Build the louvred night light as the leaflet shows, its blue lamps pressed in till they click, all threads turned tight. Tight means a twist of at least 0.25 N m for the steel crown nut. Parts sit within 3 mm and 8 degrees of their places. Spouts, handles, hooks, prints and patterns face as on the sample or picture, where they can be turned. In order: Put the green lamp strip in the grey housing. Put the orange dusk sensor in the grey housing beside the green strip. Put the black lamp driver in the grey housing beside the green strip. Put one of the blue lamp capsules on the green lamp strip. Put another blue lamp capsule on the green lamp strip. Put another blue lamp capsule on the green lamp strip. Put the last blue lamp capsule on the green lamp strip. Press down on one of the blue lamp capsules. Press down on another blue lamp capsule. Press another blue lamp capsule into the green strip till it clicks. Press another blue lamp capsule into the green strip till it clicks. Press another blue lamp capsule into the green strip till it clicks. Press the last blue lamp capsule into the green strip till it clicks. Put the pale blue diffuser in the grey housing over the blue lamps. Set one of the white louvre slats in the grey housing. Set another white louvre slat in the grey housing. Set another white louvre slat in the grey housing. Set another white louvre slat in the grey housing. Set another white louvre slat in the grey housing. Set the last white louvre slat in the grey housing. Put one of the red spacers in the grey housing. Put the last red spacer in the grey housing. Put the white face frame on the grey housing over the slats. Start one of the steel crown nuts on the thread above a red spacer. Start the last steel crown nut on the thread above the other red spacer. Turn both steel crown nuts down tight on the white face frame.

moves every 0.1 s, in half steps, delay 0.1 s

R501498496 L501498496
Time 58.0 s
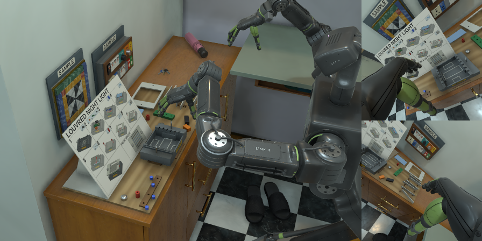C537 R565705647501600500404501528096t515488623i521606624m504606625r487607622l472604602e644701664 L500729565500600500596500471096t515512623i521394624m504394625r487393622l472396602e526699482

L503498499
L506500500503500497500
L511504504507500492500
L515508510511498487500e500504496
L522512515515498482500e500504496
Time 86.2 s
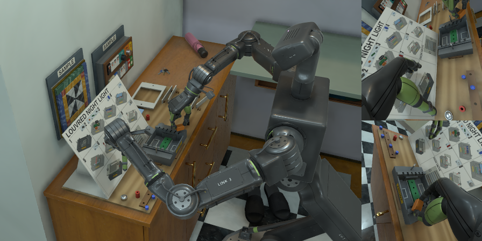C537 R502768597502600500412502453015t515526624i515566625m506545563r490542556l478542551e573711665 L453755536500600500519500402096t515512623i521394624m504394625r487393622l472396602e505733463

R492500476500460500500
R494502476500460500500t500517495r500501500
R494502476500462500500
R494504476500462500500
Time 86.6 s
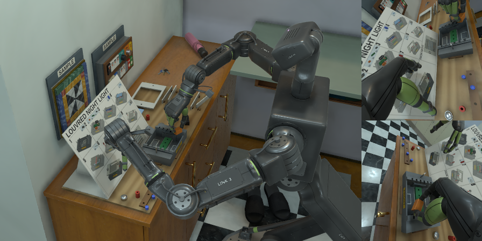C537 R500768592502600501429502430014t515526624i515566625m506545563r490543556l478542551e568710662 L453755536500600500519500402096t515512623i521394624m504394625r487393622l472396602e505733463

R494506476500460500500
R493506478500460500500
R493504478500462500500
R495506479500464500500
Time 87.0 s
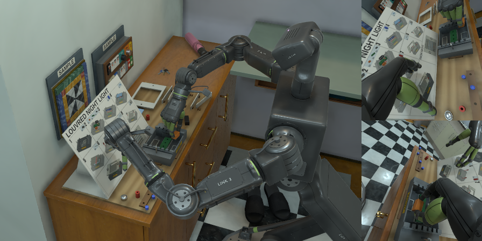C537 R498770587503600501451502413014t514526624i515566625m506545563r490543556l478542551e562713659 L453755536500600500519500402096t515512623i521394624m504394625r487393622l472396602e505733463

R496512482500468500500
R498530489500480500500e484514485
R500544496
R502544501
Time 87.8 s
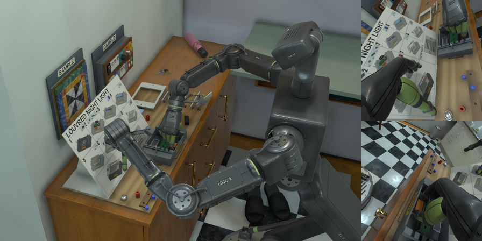C537 R497781584503600502469502405014t514526624i515566625m506545563r490543556l478542551e557720654 L453755536500600500519500402096t515512623i521394624m504394625r487393622l472396602e505732463

hold
R502500501499502502500
R504502501499504504500
R504508500
R504514500
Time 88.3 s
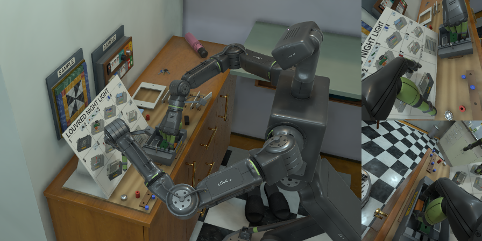C537 R497782584501600501467501406014t514526624i515566625m506545563r490543556l478542551e558720654 L453755536500600500519500402096t515512623i521394624m504394625r487393622l472396602e505732463

R503512499
Rt503517496
hold
hold
R504494501
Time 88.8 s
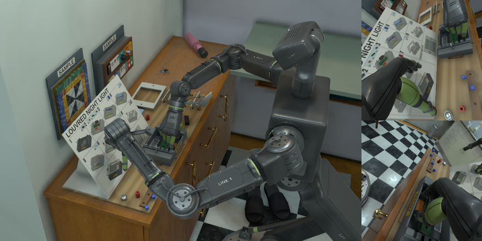C537 R497782584501600501467501406015t514526624i515566625m506545563r490543556l478542551e558721654 L453755536500600500519500402096t515512623i521394624m504394625r487393622l472396602e505732463

R504480501
R503470499
R503466499
R503478499
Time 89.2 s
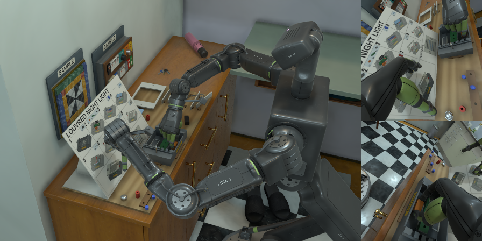C537 R497779584501600501467501406015t515526624i515566625m506545563r490543556l478542551e558719655 L452755536500600500519500402096t515512623i521394624m504394625r487393622l472396602e505732463

hold
hold
hold
R502506501501500498500
R502514501501498496500
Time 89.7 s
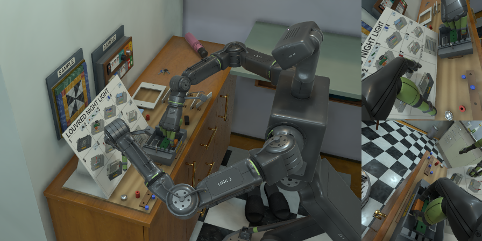C537 R497777584501600501467501406015t515526624i515566625m506545563r490543556l478542551e558718655 L452755536500600500519500402096t515512623i521394624m504394625r487393622l472396602e505732463

R502522501
R503524499e492506493
R503520499
R502512501502500501500
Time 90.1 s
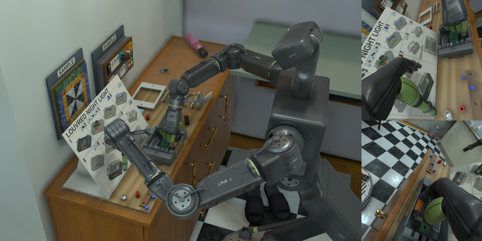C537 R497782584503600502468503405015t515526624i515566625m506545563r490543556l478542551e557720654 L453755536500600500519500402096t515512623i521394624m504394625r487393622l472396602e505732463

R504508501
Rt500518495i502486496
R502506501
hold
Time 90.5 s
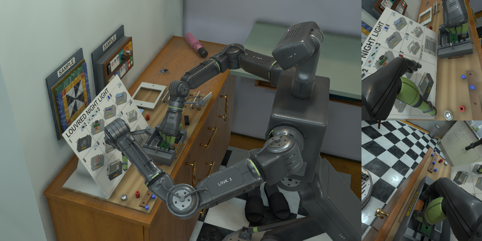C537 R497782584503600502468503405015t515525624i515565624m506545563r490543556l478542551e557720653 L453755536500600500519500402096t515512623i521394624m504394625r487393622l472396602e505732463

R502502501
R502490501
R502476501
R504468501t502514496i502487496
R504470501t501501500i500497500m500500501
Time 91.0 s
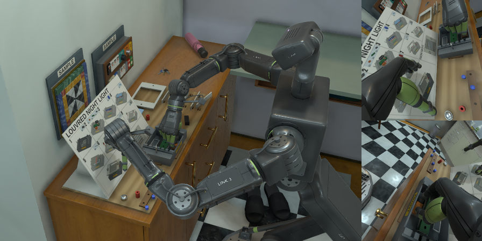C537 R497780584503600502468503405000t515538621i517556622m506545562r490543556l478542551e557719654 L452755536500600500519500402096t515512623i521394624m504394625r487393622l472396602e505732463

R502478501i500500501m500499502r500499501l501500501
Rt500501501i500498501
Rt499495503i499505503m500499511r500497510l501497509
Rt499497503i499504503
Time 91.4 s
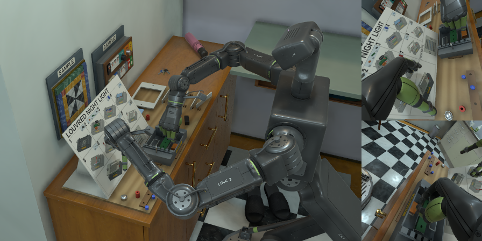C537 R497776584503600502468503405000t516539621i517553622m507544564r490542557l479542551e557717654 L453755536500600500519500402096t515512623i521394624m504394625r487393622l472396602e505732463

Rt499499502i499502502
Rt500503501i500498501
Rt500492500i499508500
Rt500483500i499517500
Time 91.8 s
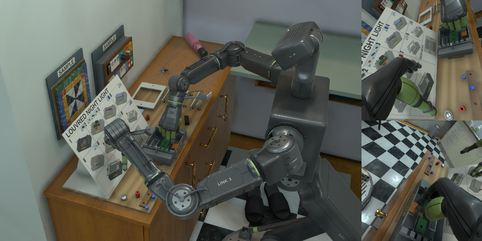C537 R497776584503600502468503405000t515537624i516557626m507544574r490540566l479539560e557717654 L453755536500600500519500402096t515512623i521394624m504394625r487393622l472396602e505732463

hold
hold
hold
hold
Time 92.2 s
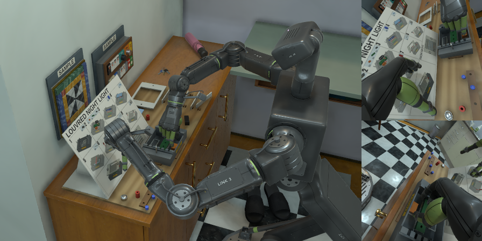C537 R497776584503600502468503405022t515521624i515573626m507544574r490540566l479539560e557717654 L453755536500600500519500402096t515512623i521394624m504394625r487393622l472396602e505732463

hold
hold
R502494501
R502484501
R505474510500498500500t500494500i500506500
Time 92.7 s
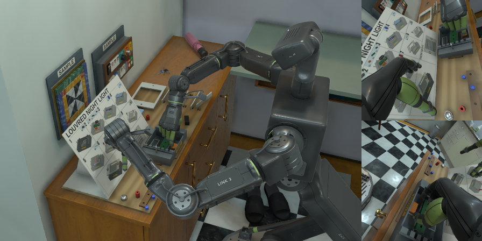C537 R497776584503600502468503405023t515520624i515573626m507544574r490540566l479539560e557717654 L453755536500600500519500402096t515512623i521394624m504394625r487393622l472396602e505732463

R514472544499490502500t500489500i500511500
R524474579499480502500
R530482603497476501500
R531490610497474501500e548500531
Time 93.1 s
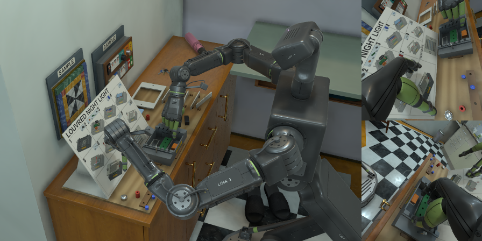C537 R501770599502600502479502402039t515510624i515584626m507544574r490540566l479539560e565717660 L453755536500600500519500402096t515512623i521394624m504394625r487393622l472396602e505732463

R531500610500474500500e542500524
R528508607500474500500e536504518
R527522598498474499500e527508512
R526530584500478500500
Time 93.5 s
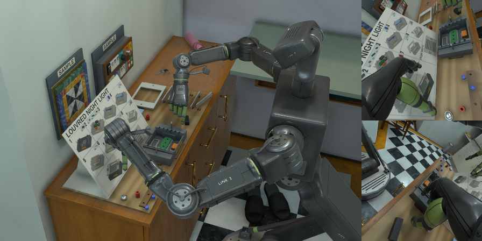C537 R506771619501600501496501400039t515510624i515584626m507544574r490540566l479539560e572717664 L453755536500600500519500402096t515512623i521394624m504394625r487393622l472396602e505732463

R519526563500484500500
R511514538499488502500
R506508517
hold
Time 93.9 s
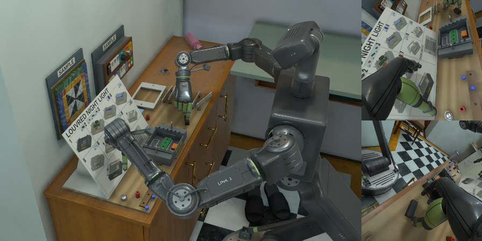C537 R510776631500600499507499400039t515510624i515584626m507544574r490540566l479539560e576719665 L453755537500600500519500402096t515512623i521394624m504394625r487393622l472396602e505732463

hold
R501500498
R501514498
R503532499503500499500
R503538499
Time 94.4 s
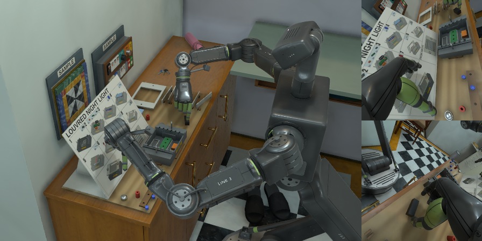C537 R510778631500600500507500400039t515510624i515584626m507544574r490540566l479539560e576720665 L453755536500600500519500402096t515512623i521394624m504394625r487393622l472396602e505732463

R501532498
R501516498
hold
hold
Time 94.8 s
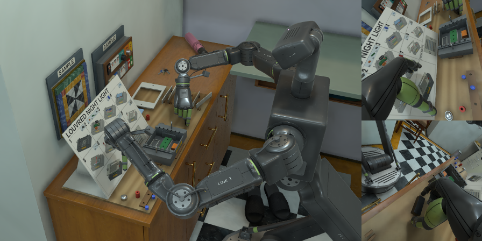C537 R510785631501600501507501400039t515510624i515584626m507544574r490540566l479539560e575722665 L453755537500600500519500402096t515512623i521394624m504394625r487393622l472396602e505732463

Rt500507500i500496500
hold
Ri500496500
Rt500504500i500495500
Ri500495500
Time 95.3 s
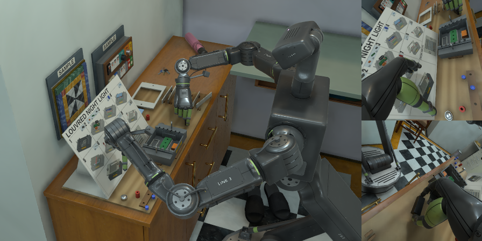C537 R510785631501600501507501400032t515516624i515581626m507544574r490540566l479539560e575722665 L453755536500600500519500402096t515512623i521394624m504394625r487393622l472396602e505732463

Rt500503500i500495500
Rt501501500
Rt501508499i501491499m500499498r500500498l500501498
Rt502515497i502485497m500500497r500500497l500500497
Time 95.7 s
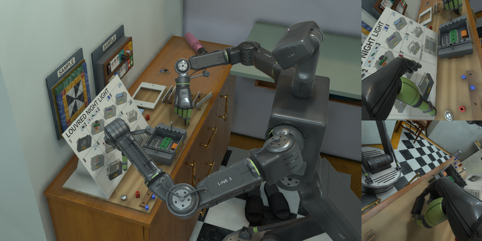C537 R510785631501600501507501400029t515516624i515577626m507544574r490540566l479539560e575722665 L453755536500600500519500402096t515512623i521394624m504394625r487393622l472396602e505732463

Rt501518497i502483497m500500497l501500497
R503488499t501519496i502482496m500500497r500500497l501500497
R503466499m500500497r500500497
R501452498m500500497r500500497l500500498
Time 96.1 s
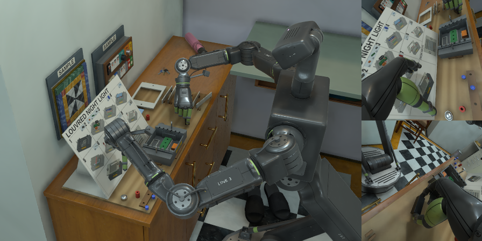C537 R510783631501600501507501400026t515518624i515575625m507544570r490540562l479539556e575722665 L453755537500600500519500402096t515512623i521394624m504394625r487393622l472396602e505732463

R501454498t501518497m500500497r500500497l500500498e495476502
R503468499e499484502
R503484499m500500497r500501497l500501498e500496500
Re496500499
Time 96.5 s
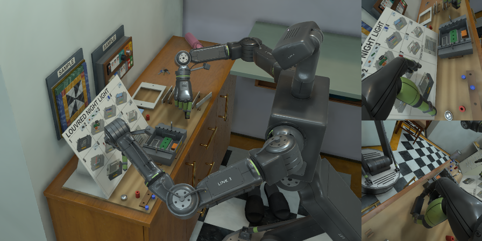C537 R510775631501600501507501400015t515525623i516567624m507544567r491540559l479539554e576718666 L453755536500600500519500402096t515512623i521394624m504394625r487393622l472396602e505732463

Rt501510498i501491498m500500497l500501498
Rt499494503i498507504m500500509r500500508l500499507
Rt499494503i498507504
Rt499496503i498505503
